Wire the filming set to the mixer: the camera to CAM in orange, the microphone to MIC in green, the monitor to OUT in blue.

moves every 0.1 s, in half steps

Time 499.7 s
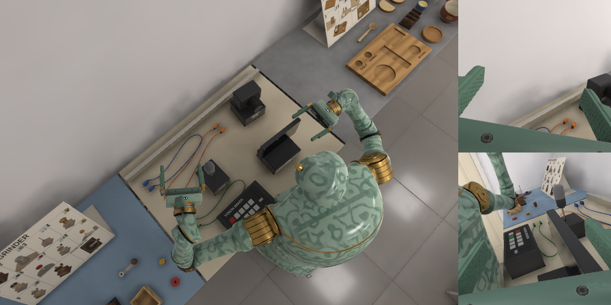C571 R561754365416507447447507585110e651805375 L450719317484506599595527513110e448784243

hold
E490500
E465500
E432499
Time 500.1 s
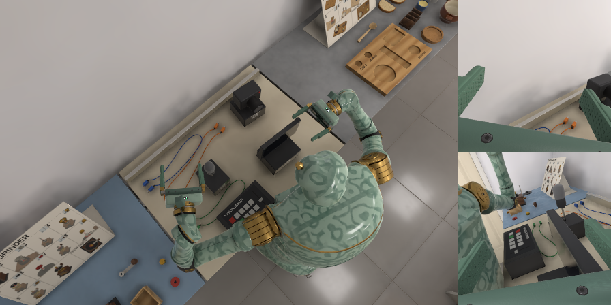C571 R561754365416507447447507585110e651805375 L450719317484506599595527513110e448784243

E402499
E385498
E387498
E407499
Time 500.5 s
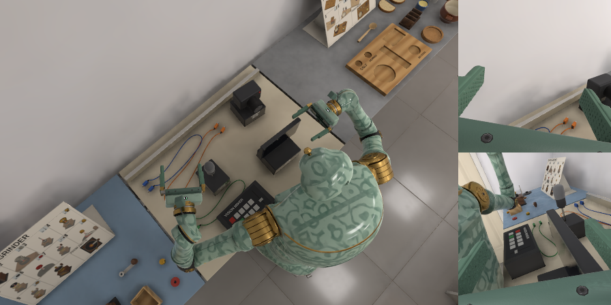C571 R561754365416507447447507585110e651805375 L450719317484506599595527513110e448784243

E441499
hold
hold
hold
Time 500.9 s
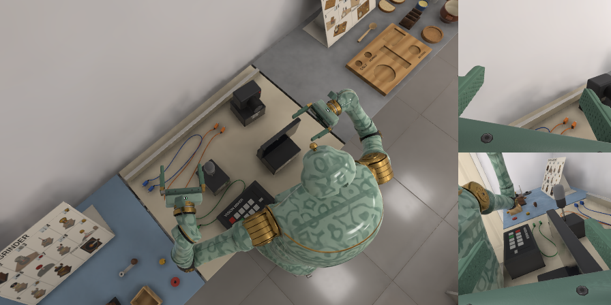C571 R561754365416507447447507585110e651805375 L450719317484506599595527513110e448784243

hold
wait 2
R471474515491498492500 L474518522488508497460
R440452531481496485500 L446538544474516493460
R422450533477496483500 L431550553469518490460
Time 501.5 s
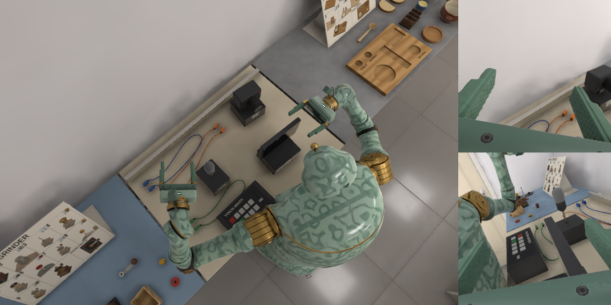C571 R554749368417508445446516583110e644801382 L444723321491516598597526505071e448782242

R417456525476496482500 L431554549469518492460
R416456520477498480500 L435560542468518494465
R413458518477500480500 L434566536468516494500
R411458517476502478500 L430574529468514494500
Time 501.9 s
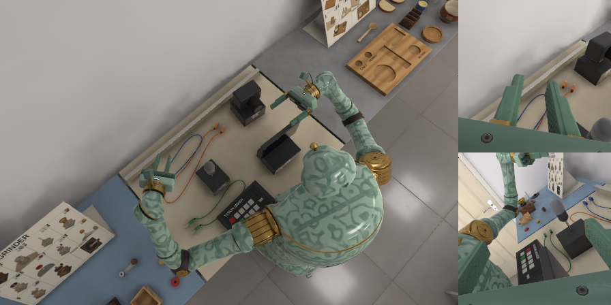C571 R536739373420510441448538576110e625790392 L429737331506540592597518486026e445771240

R418460514478502479500e421448520 L430580520468514494500
R451474507487502487500e450470508 L433584505470512495500
R483492501 L436588492473510494500
L443590482474510496500
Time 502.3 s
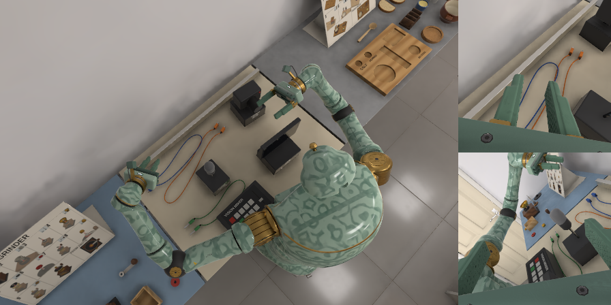C571 R524734375421513440454551572110e614782395 L414756333517558579596509473026e443759240

L450584475478510498500
L467550481486504500500
L488514492494500501500
L501500498
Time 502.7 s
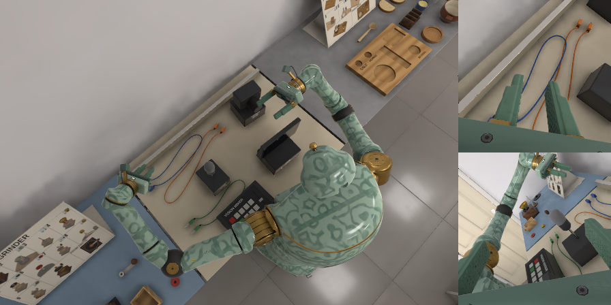C571 R524734375421513440454551572110e614782395 L407767330522566572594504467026e443753240

hold
hold
B497502497
B492506491
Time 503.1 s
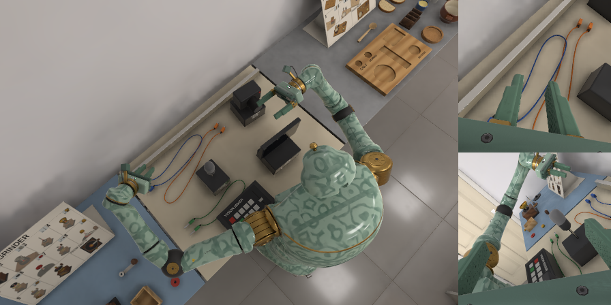C571 R524734375421513440454551573110e615782394 L407767330522567572595504468026e443754240

B486510485
B480514479
B475518474
B470522469
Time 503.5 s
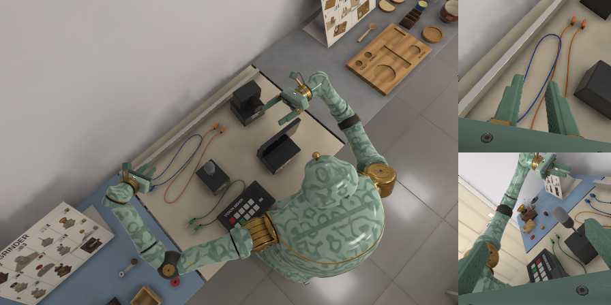C571 R529734368417513446458551575110e620782382 L410767330526567570592504462026e439754239

B466525464
B463527461
R501498498 B461529458
B459530456
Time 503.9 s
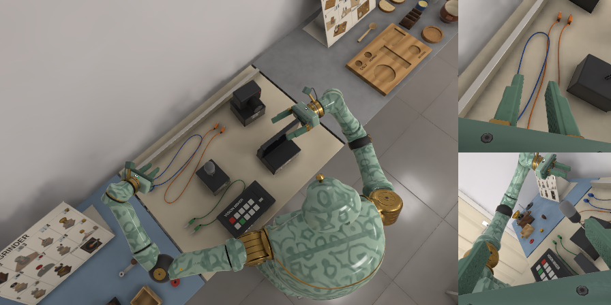C571 R536734353411513456468551580110e628782357 L413767330534567566587504451026e432754236

B458531455
B457532455
B458531456
B460529458
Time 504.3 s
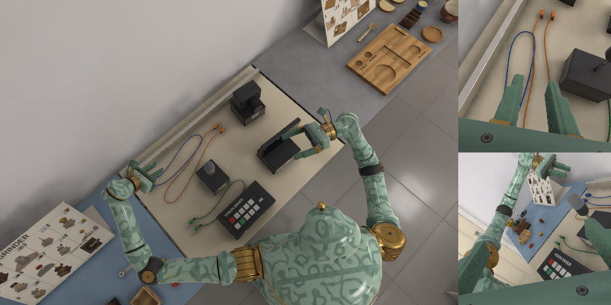C571 R542734338406513467478551583110e635782327 L417767330542567562580504441026e423754234

B463528460
B466525464
B469522468
B473519472
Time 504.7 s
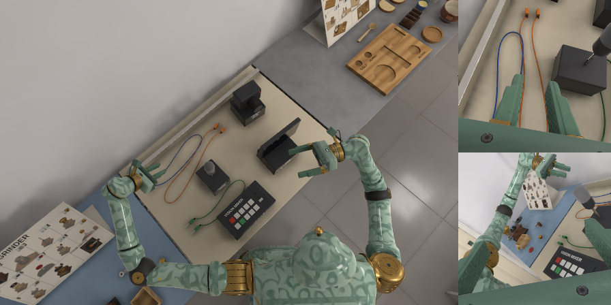C571 R546734321403513479489551585110e636782302 L421767329550566556572504431026e416754234

B479515478
B485511484
B490507490
hold
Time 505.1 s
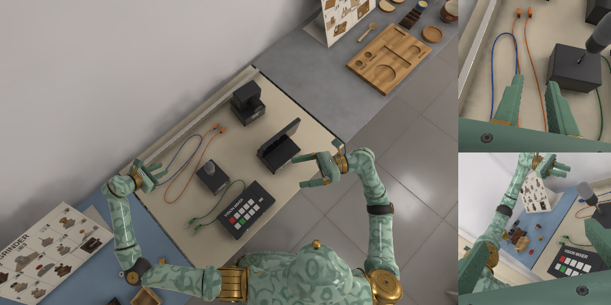C571 R547734314402513484493551586110e636782290 L423767329552566553569504427026e412754234

hold
hold
hold
hold
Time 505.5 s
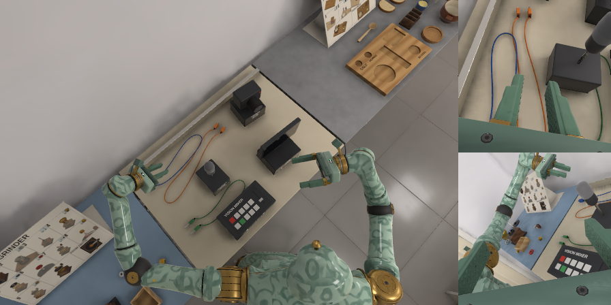C571 R547734314402513485493551586110e636782290 L423767329552567553568504427026e412754233

hold
hold
E502500
E518498
E547495
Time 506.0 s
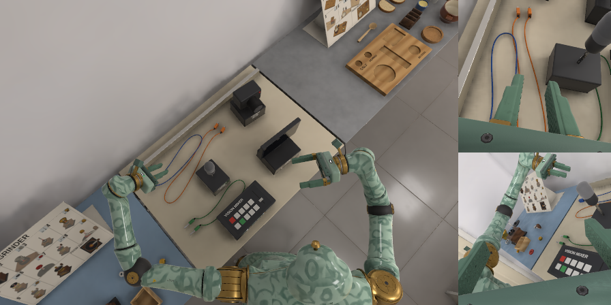C571 R547734314402513484493551586110e636782290 L423767329552566553568504427026e412754233

E577492
E592491
E586491
E560494
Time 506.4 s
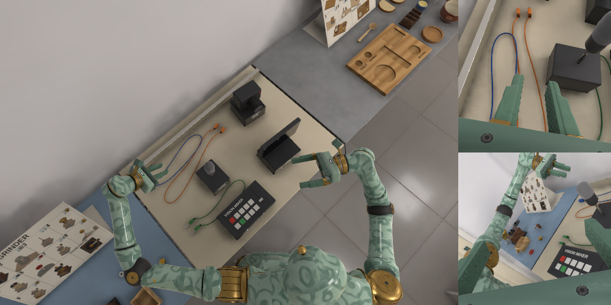C571 R547734314402513484493551586110e636782290 L423767329552566553568504427026e412754233

hold
hold
hold
hold
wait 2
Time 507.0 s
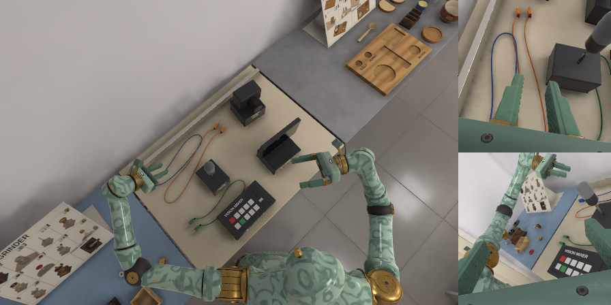C571 R547734314402513484493551586110e636782290 L423767329552566553568504427026e412754233

L476536504495504511500
L454574506492510524500
L441584501492512528500
L437580491492510528500
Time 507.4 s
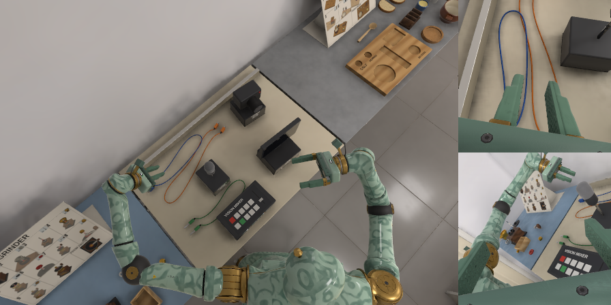C571 R547734314402513485493551586110e636782290 L414780330546576547563510423026e413747236

L436576481490510527500
L434574473490512527500
L432570465490512527500
L431566459490512527500
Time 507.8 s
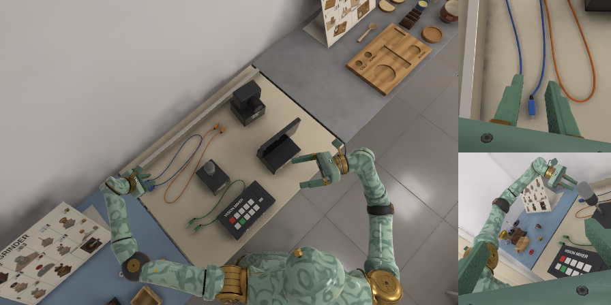C571 R547734314402513485493551586110e636782290 L402795325535586538554515417026e413745238

L431562452490512527500
L438554452489512526500
L463532469492506516500
L489510488
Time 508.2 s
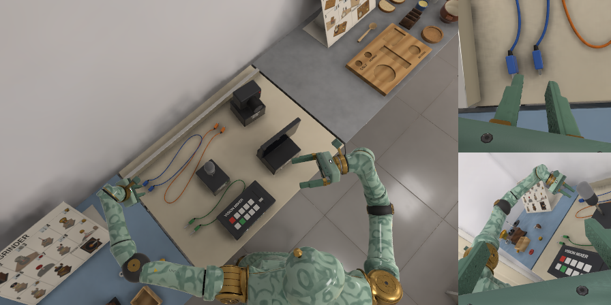C571 R547734314402513485493551586110e636782290 L388808315521594529543517412026e413748237

hold
hold
hold
hold
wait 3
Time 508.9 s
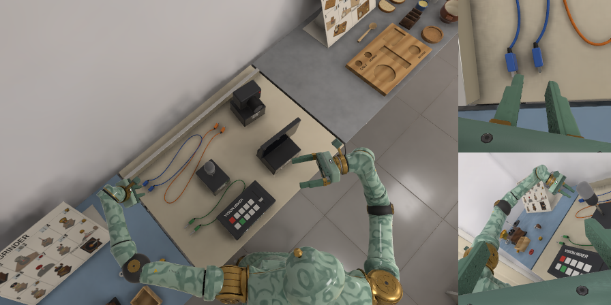C571 R547734314402513484493551586110e636782290 L388808314520594528544517412026e413748237

L506506499502486501500
L512514500503472502500e495598464
L514516504503466502500e502590471
L509516496501464503500
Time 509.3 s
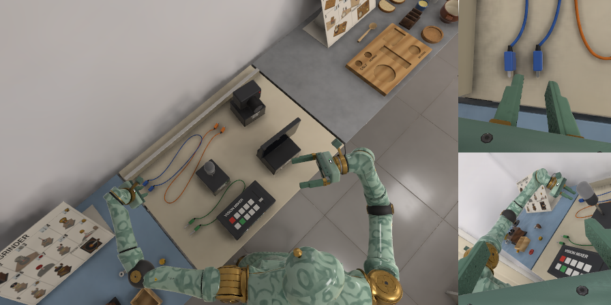C571 R547734314402513484493551586110e636782290 L389811314514594533558519421026e413763231

L512514500503466502500
L512518500503470502500
L508526505502480501500
L504532512
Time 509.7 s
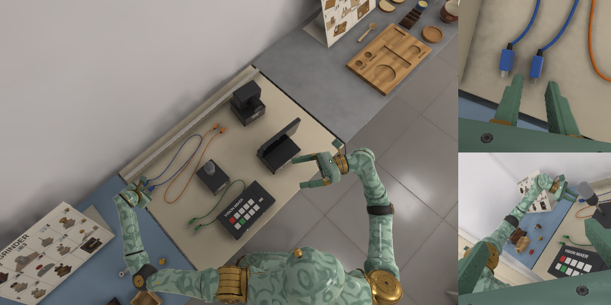C571 R547734314402513484493551586110e636782290 L391816315505593536573521435026e414771228

L503530511
L502522508
L501514506
L501506503
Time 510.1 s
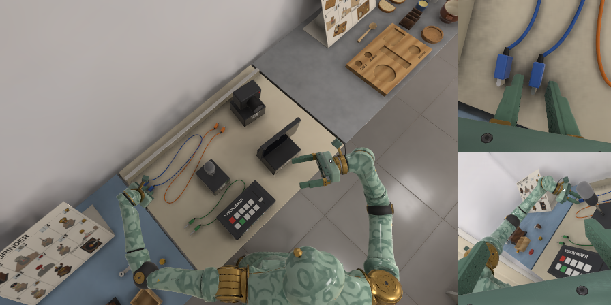C571 R547734314402513484493551586110e636782290 L392821317505593536574521436026e414772230

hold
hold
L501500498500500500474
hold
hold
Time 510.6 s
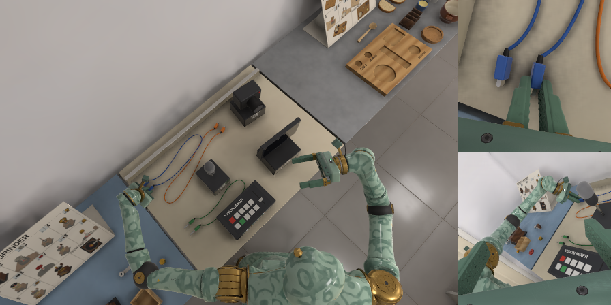C571 R547734314402513484493551586110e636782290 L392821317505593536574521436011e414772230

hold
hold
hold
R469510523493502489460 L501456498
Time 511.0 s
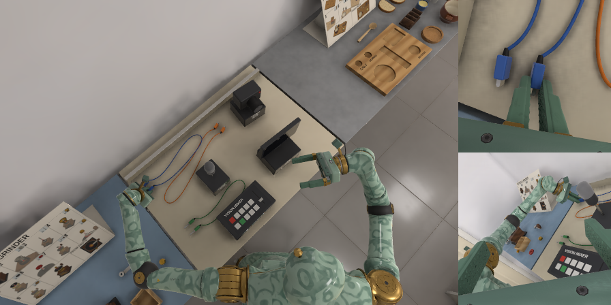C571 R546734315402514485494552585110e636782290 L392820317505593536574521436011e414772230

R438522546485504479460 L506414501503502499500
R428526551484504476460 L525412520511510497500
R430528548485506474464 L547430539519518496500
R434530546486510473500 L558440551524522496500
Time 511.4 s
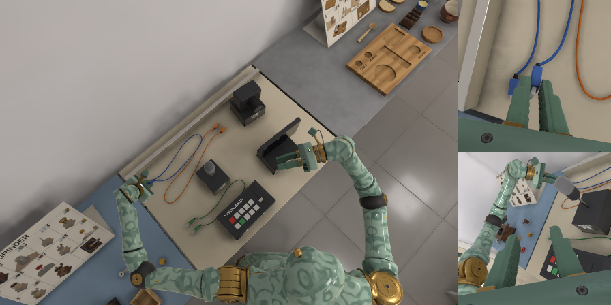C571 R531740326406530485508561579035e626772296 L399803323510589545568527432011e413767230

R437532543488512471500 L563444551527524495500e503508514
R441534538490512470500 L565444550529526495500e503508514
R445534532492512471500 L571442549529526495500
R447536528493514470500 L574440544528526496500
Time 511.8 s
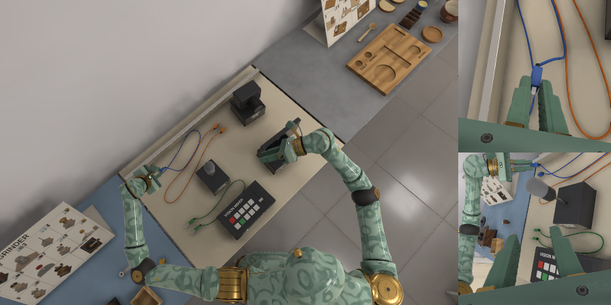C571 R518748334414549490528563572035e614761299 L413791335522578559555540427011e413766233

R452536524494512472500 L575440542527526498500
R471522512496508483500 L575440538527528498500
R492506505501504494500 L578438534526528500500
L581438529525528502500e506512528
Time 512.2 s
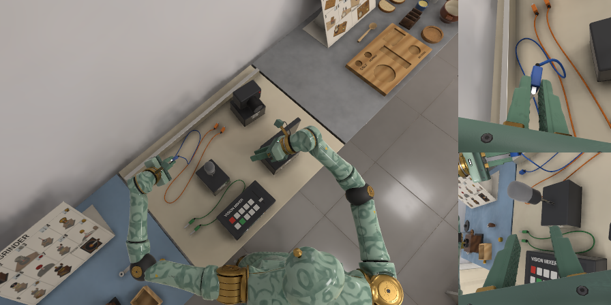C571 R513752336419558493538561570035e607755299 L430778343535566567540554426011e413763237

L583438526525528502500
L584442524525528502500
L587444519524530503500
L590448511521530504500
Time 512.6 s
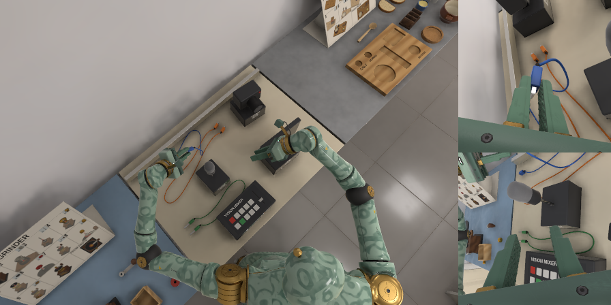C571 R513752336419558493538561570035e607755300 L449765348548555568522568430011e416768246

L590450507519530507500
L594458500518530509500
L597466492517532511500
L598476483514532511500
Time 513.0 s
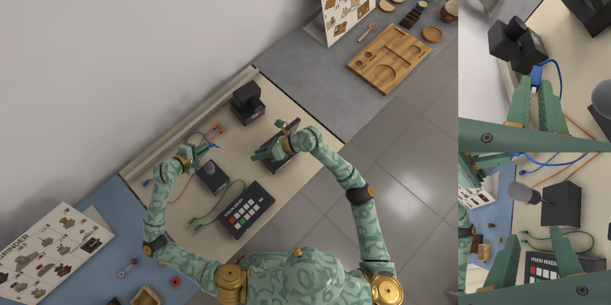C571 R513752336419558493538561570035e607755300 L470757348559551562500577437011e420770256

L598486476511532512500
L596498471509532513500
L595506465508534514500
L594510462508534514500e526508538
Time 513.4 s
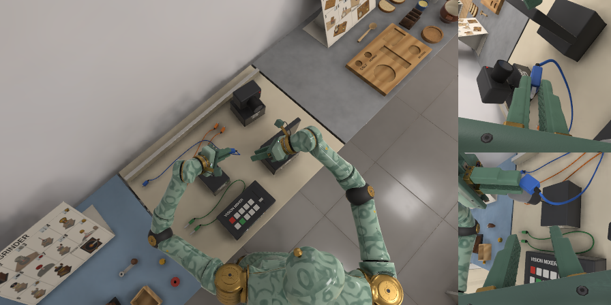C571 R513752336419558493538561570035e607755300 L491757342567554550476580445011e424771263

L587510463506530513500e527508536
L553506476504518509500
L516500489
hold
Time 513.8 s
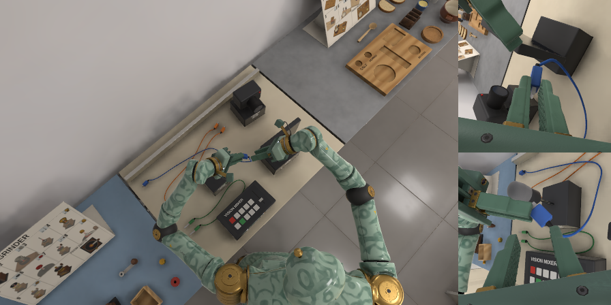C571 R513752336419558493538561570035e607755299 L501758338569557544466580450011e428771269

hold
hold
hold
R499498497
hold
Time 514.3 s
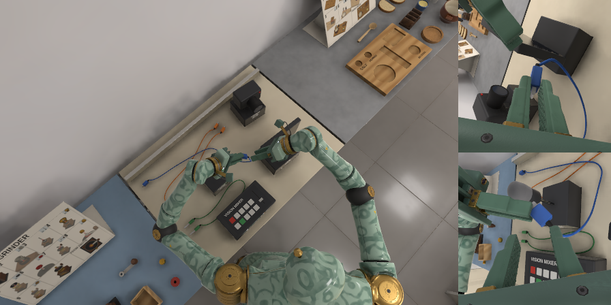C571 R513752336419558493538561570035e607755299 L501758338569557544466580450011e428771268

hold
hold
R502498504505490508500 L500494500
R504498509510478518500 L500490500
R503498514513472520500 L501488498
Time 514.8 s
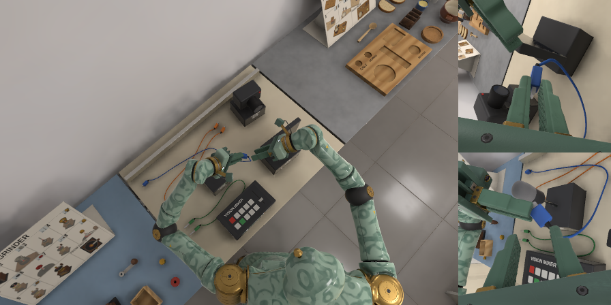C571 R513752337416553489528560575035e606756299 L501757338569557544466580450011e428771269

R501498513512472519500 L501488498
R503498511512474519500 L501486498
R504500512512474519500 L501486498
R504500512512472519500 L501488498
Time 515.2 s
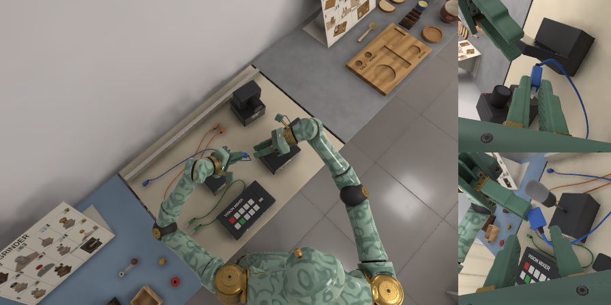C571 R514751341413542475503555583035e601754299 L501755338569557544466579450011e428770270

R504498509512474519500 L498488499
R500498504509486513500 L498492499
hold
R503500499
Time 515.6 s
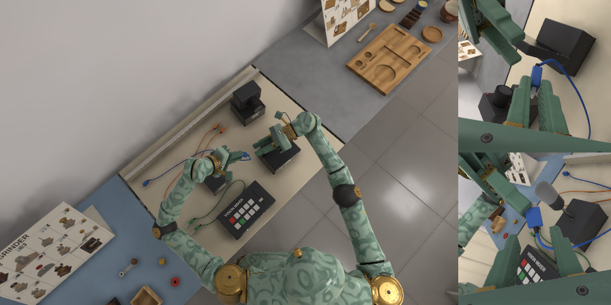C571 R514751342413536467488550586035e593750297 L501753338569557544466580450011e428769270

hold
hold
R481504493500498500500
R465510488
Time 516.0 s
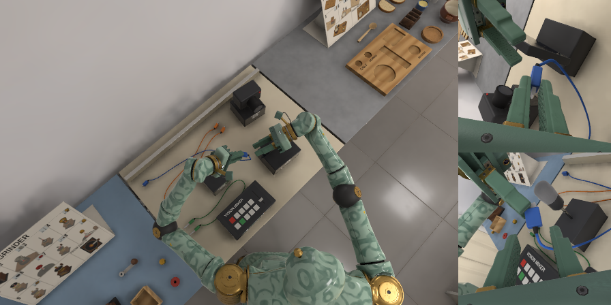C571 R513752342413536466487550586035e592750297 L501753338569557544466580450011e428769270

R461510487
R469510490502500501500
R478508491
R485506490
